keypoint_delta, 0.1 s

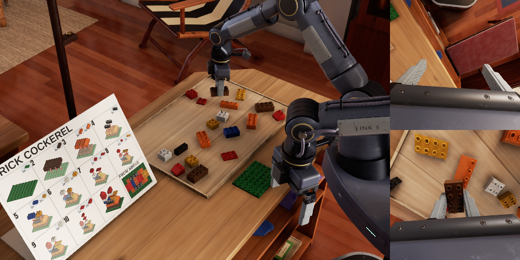R 95 1016 1460, 0 100 1, 13 1 -99, 31. L 215 816 751, 0 100 0, 38 0 -92, 110. Base. Camera 1084, 1 64 77, 100 -1 0

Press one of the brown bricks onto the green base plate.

R511495447506500467494500527 L500500500500500500500500500 B500500500
